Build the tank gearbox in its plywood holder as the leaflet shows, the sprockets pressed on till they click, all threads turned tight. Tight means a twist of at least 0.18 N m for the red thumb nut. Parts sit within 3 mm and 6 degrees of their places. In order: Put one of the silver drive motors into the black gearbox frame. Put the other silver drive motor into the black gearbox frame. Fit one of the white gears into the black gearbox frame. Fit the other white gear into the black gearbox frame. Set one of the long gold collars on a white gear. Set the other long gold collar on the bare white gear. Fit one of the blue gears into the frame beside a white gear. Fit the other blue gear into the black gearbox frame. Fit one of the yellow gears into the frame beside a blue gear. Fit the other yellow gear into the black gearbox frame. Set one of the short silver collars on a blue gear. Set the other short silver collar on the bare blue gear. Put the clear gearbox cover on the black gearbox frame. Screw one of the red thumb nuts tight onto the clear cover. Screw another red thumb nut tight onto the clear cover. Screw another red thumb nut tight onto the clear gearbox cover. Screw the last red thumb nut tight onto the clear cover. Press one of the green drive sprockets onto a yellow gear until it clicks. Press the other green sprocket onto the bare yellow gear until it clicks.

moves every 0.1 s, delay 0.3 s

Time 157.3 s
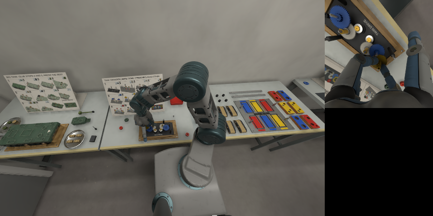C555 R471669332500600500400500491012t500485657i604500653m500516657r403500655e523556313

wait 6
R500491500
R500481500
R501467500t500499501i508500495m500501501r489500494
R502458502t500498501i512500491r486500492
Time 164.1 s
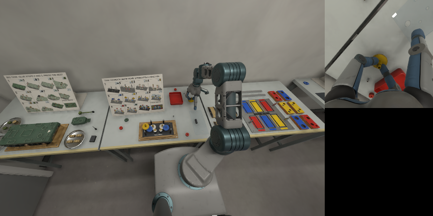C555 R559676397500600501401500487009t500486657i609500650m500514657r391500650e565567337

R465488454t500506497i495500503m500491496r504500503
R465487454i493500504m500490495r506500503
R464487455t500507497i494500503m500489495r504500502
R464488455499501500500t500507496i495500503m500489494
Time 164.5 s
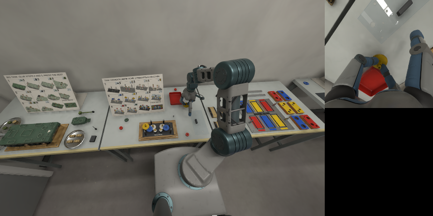C555 R545671378500600501401500489009t500486657i606500651m500514657r394500652e560557324

R464488455i496500502r504500502
R465487455
R466488456499500501500
R468490460
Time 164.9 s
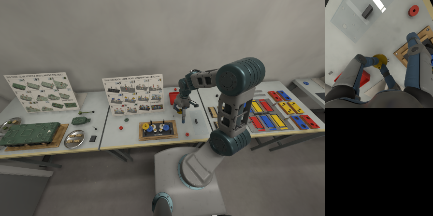C555 R530666359501600501401501490008t500487657i600500655m500514657r399500654e557551311

R474493468
R481497477499501500500
R489502486
R494505493
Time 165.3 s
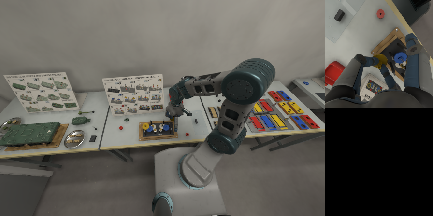C555 R517661341500600501400500490008t500487656i598500656m500514657r402500656e557548304

R498506498t500505498m500491496r501500500
R500505500t500503499i501500499m500495497r499500499
Rt500502499i505500497m500496498r495500497
Ri507500496r492500496
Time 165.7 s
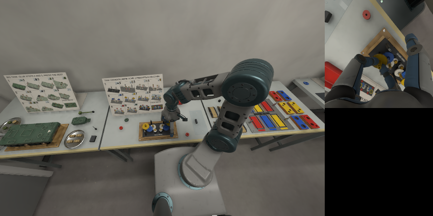C555 R513662336500600500400500491008t500487656i598500656m500514657r402500656e555548303

R500500500i508500496r492500496
Ri506500497r494500497
hold
hold
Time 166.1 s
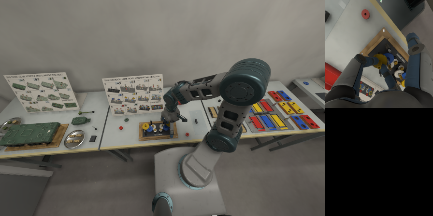C555 R513663336500600500400500491009t500486657i602500653m500514657r397500653e554548304

R500501501i502500499r498500499
R500503501
R500505501
R500505500
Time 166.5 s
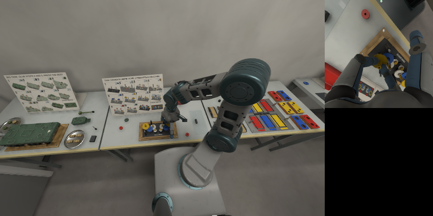C555 R513663336500600500400500491009t500486657i607500651m500514657r393500651e554548304

R500506500
hold
R500502500
hold
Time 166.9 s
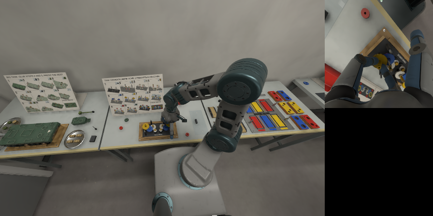C555 R513666336500600500400500491009t500486657i608500650m500514657r391500650e553549305

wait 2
R500504500
R500507500
R500508500
R500506500t500502499m500496498
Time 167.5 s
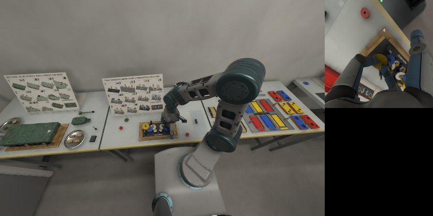C555 R513667336500600500400500491009t500486657i608500650m500514657r391500650e552549306

Rt500501500m500499500e500503499
Rt500499500m500501500
Rt500497500m500504500
Rt500497500
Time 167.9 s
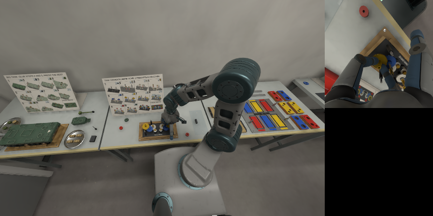C555 R513669336500600500400500491009t500486657i608500650m500514657r391500650e551550307

hold
Rt500498500
hold
Rt500498500
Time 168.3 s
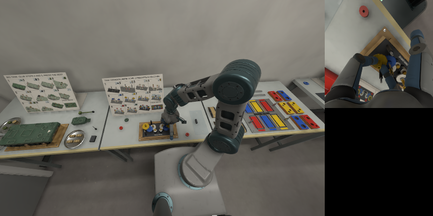C555 R513669336500600500400500491014t500484657i608500650m500517656r391500650e551550307

hold
Rt500499501m500502501
hold
R500496500
R500489500
R501480503i506500496r494500496
R503472508500499500500i511500492r490500492
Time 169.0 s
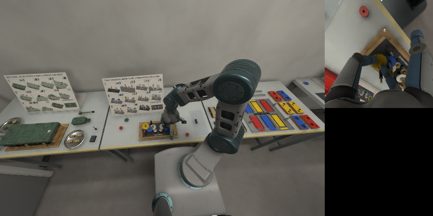C555 R513669336500600500400500491017t500482657i608500650m500518657r391500650e551550306

R508479519500496500500i512500491m500499500r488500491
R513498533500491500500i510500492r490500492
R516516541500487500500
R516524542500485500500i504500497r496500497
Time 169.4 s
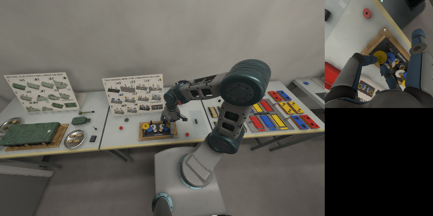C555 R514660338500600500401500490018t500482657i615500646m500519657r385500646e557548303

R514524536500488500500
R511522527501492500500m500501500
R507518518501496500500i501500499
R504515509
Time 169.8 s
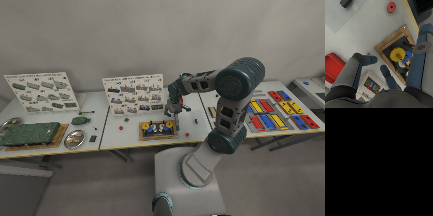C555 R520666354500600499404499472017t500482657i623500639m500518657r377500639e553552315

R501510503
R500505500
hold
hold
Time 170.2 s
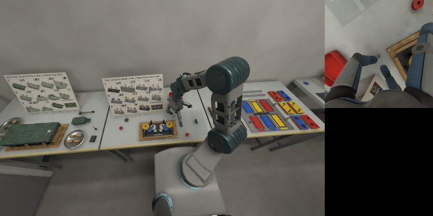C555 R523673361500600499406499467018t500482657i624500638m500519657r376500638e551555320

hold
R500507500
R500515499
R500520499
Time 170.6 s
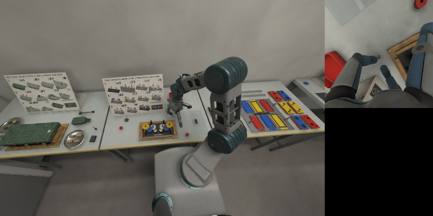C555 R523674361500600500406500467018t500482657i624500638m500519657r376500638e550556321

R500519500
R500515500
R500511500
hold
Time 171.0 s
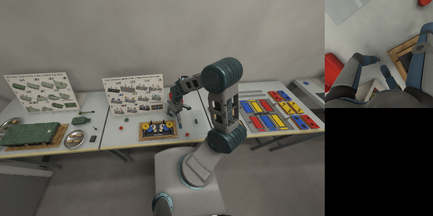C555 R523680361500600500406500467018t500482657i624500638m500519657r376500638e548559325

hold
Rt500504500m500496500
hold
Rt500504500m500496500
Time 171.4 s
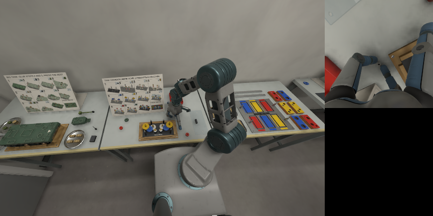C555 R523684361500600500406500467018t500482657i624500638m500519657r376500638e546560326

Rt500504500m500496500
Rt500504500m500496500
Rt500504500m500496500
Rt500501499i499500500m500496498
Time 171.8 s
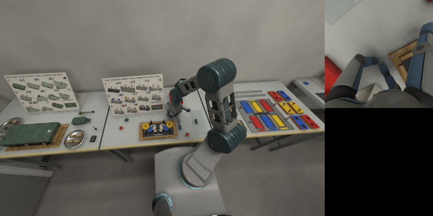C555 R523684361500600500406500467009t500487657i624500638m500515657r376500638e547560326

R500502500t500503497i496500503m500493496r504500503
R500498500i493500506r507500506
R500489500t500505498i493500505m500492497
R500477500i493500505m500493497r507500505
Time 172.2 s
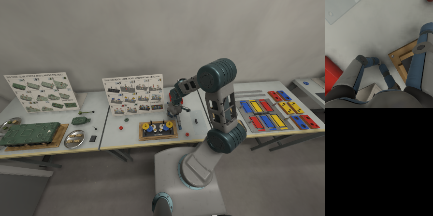C555 R522684361500600500406500467006t500488657i623500639m500513657r377500639e547560326

R500464500i493500505r507500505
R497456497t500505498i494500504r507500505
R490452493i495500504r507500505
R479459485500502499500i495500504r507500505
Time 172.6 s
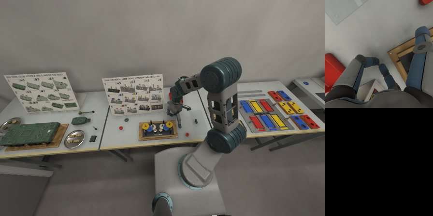C555 R522675361500600500406500467006t500488657i615500645m500513657r386500646e550556321

R466474476500505499500i495500503r507500504
R457489469499506500500i493500504
R453498466499506500500e483501495
R453501466499507500500i496500503r503500501e479504497
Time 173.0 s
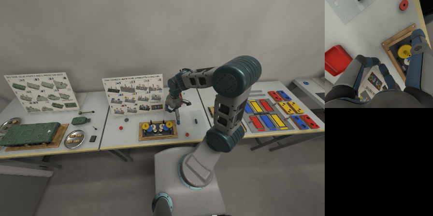C555 R517660356500600501405500469006t500488657i609500649m500513657r392500651e553551313

R454501466500507500500
R456501468500506501500
R457503470499506501500
R464503475499505500500
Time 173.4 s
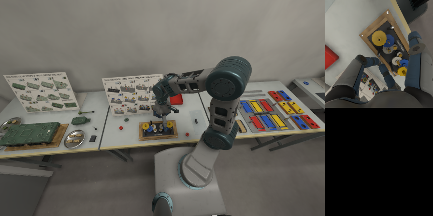C555 R495658341501600501402501480006t500488657i603500653m500513657r398500653e544550309

R474504481500503500500
R484505488
R492507494
R496507497
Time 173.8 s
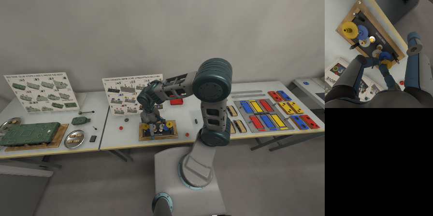C555 R480660330501600500401501487006t500488657i603500654m500513657r399500653e535552309

R499505499
R500503500
hold
hold
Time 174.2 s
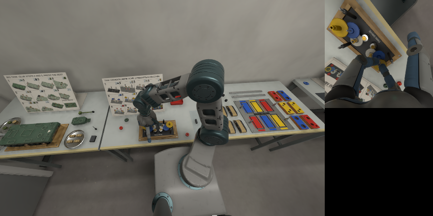C555 R478662328500600500401500487006t500488657i603500654m500513657r398500653e532552309

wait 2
R501501501
R501502501
R501503501
R500503500
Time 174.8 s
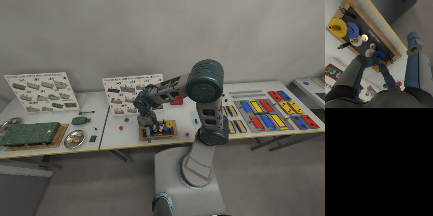C555 R478663328500600500401500487006t500488657i603500654m500513657r398500653e531553310

R500504500
R500504500
R500504500
R500503500
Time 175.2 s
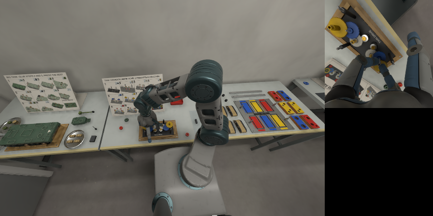C555 R478664328500600500401500487006t500488657i603500654m500513657r398500653e531553310

hold
hold
hold
R500504500
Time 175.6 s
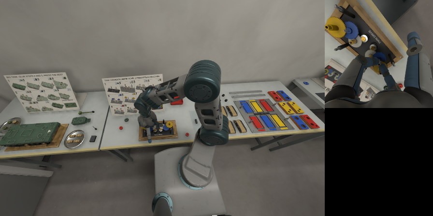C555 R478666328500600500401500487006t500488657i603500654m500513657r398500653e530553310

R500509500
R500510500
R500507500t500504498m500494497
Rt500501499m500498499
Rt500499500m500501500
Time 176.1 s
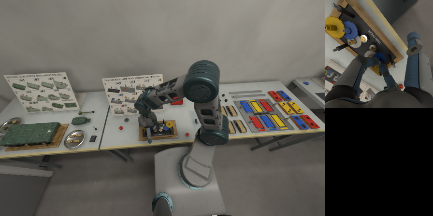C555 R478667328500600500401500487006t500488657i603500654m500513657r398500653e529554311

Rt500497500m500503500
Rt500497500m500504500
Rm500503500
hold
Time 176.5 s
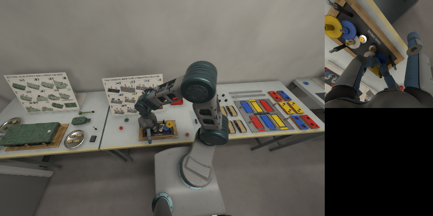C555 R478669328500600500401500487008t500487657i603500654m500514658r398500653e528555311

hold
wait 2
R500491500
R501481501500501500500
R508471505500502500500t500499500i509500494r491500495
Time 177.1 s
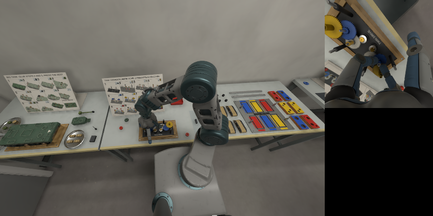C555 R478669328500600500401500487013t500484657i603500654m500517657r398500653e528555311

R518467509500506500500t500497500i513500491m500501500r487500492
R533477517500517500500i517500488r486500491
R545492523499527500500i513500491m500501500r489500492
R551502526499532500500i509500493m500501500r491500494
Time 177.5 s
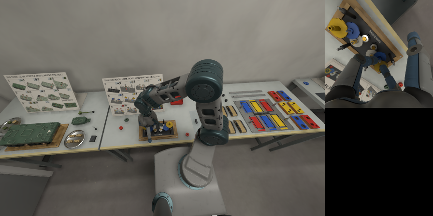C555 R480660330500600500401500489014t500484657i606500651m500517657r395500651e537551309

R552505526500533500500i505500495r494500495
R551506526500534499500r494500496
R551507526500534499500
R551507527500533500500i501500499r498500498
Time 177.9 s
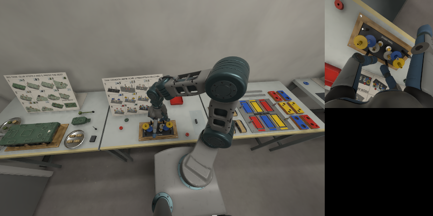C555 R496657338499600500402500522017t500482657i621500641m500518657r382500643e547549308

R552506526500533500500
R552506526500533499500r499500499e518505503
R551506526500533499500
R551506526501533500500
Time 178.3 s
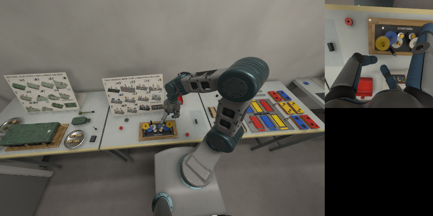C555 R520660350499600500428500570018t500482657i623500639m500518657r377500639e558549308

R550506527501533500500
R549506529500533499500
R546506532500531499500
R536507540501523500500
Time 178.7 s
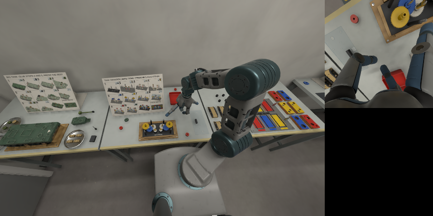C555 R541662362499600500469500595018t500482657i624500639m500518657r376500638e565551311

R523507549501515500500
R508507555
R497506557
R492506557e490527542
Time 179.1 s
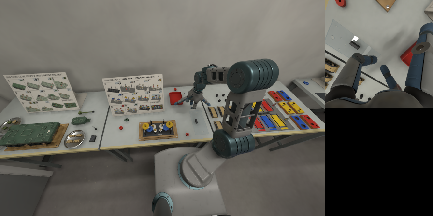C555 R559665377499600500508500600018t500481657i624500639m500518657r376500638e568556323

R491506557e489529541
R490507557e487531541
R488506556e485533540
R485507546
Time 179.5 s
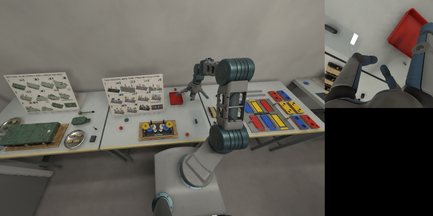C555 R559667397499600499512501599018t500481657i624500639m500518657r376500638e566564337

R484508533
R487510517
R493511507
R498507501
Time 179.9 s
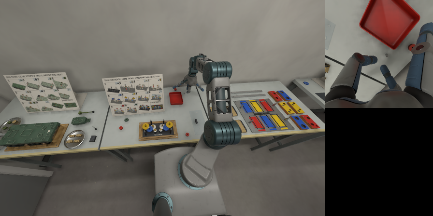C555 R553670421500600499512501599018t500481657i624500639m500518657r376500638e558580355

hold
R499500500
hold
hold
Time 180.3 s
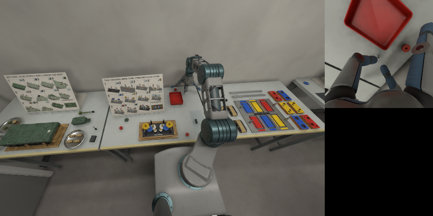C555 R551674424500600500511500599018t500481657i624500639m500518657r376500638e557582357

R500508499
R499516498
R499520498
R500518499
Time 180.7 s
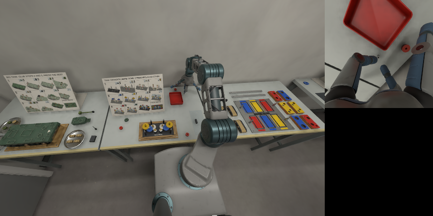C555 R551675424500600500511500599018t500482657i624500638m500518657r376500638e557582357

R500515499
R500511500t500504500m500495500
R500506500
Rt500504500
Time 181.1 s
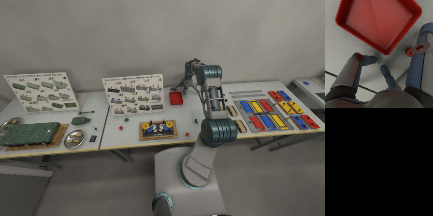C555 R551683423500600500511500599018t500481657i624500638m500518657r376500638e557585359

Rt500504500m500495500
Rt500504500m500495500
Rt500501500m500499500
Rt500502498i499500500m500496497r501500501
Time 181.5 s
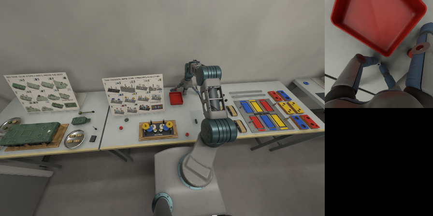C555 R551684424500600500511500599008t500486657i624500638m500513657r376500638e557586359

Rt500504497i496500504m500493495r504500504
R500501499i493500506r507500506
R500493499i493500505m500493497r507500506
R499483499i493500505r507500506
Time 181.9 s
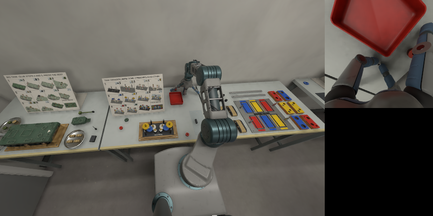C555 R551684424500600500511500599007t500487657i623500639m500512657r376500639e557586359

R496471493500499500500t500504498i493500505r507500505
R492465484500496500500i493500505
R486470469500486500500i493500505
R479479456499476500500i493500505r505500503e500469465
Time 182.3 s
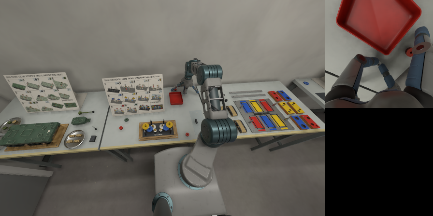C555 R550677422500600500511500599006t500487657i614500646m500512657r385500646e557582357

R476486449499471500500i493500504r506500504e499472463
R475489448499470500500e498474463
R475491448499470500500r505500503
R474491448499470500500
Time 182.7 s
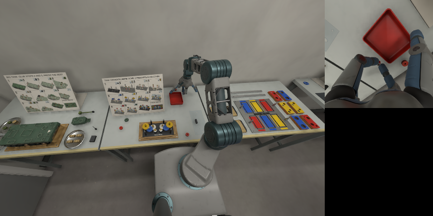C555 R544668409500600500487500599006t500487656i607500651m500512657r390500649e557572347

R475491447499470500500
R474491448499470500500
R475491448499470500500i499500501r502500501
R475491448499470500500
